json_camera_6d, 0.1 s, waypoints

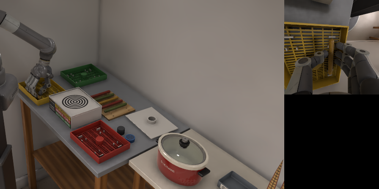R -608 -16 1952, -31 90 31, -67 3 -74, 22, tips 0 -24 176, 30 22 178, 0 22 178, -30 22 178. Base. Camera 1085, 10 -85 -51
{"arm": {"position": [-0.608, -0.016, 1.952], "rotation": [0.674, 0.436, -0.597, -0.672, 0.027, -0.740], "gripper": 0.022, "thumb": [0.000, -0.024, 0.176], "index": [0.030, 0.022, 0.178], "middle": [0.000, 0.022, 0.178], "ring": [-0.030, 0.022, 0.178]}, "base": [0.000, 0.000, 0.000]}

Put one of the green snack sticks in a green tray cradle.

{"arm": {"position": [-0.593, -0.056, 1.926], "rotation": [0.730, 0.441, -0.523, -0.624, 0.117, -0.772], "gripper": 0.022, "thumb": [0.000, -0.024, 0.176], "index": [0.030, 0.021, 0.178], "middle": [0.000, 0.022, 0.178], "ring": [-0.030, 0.022, 0.178]}, "base": [0.001, 0.000, 0.000]}
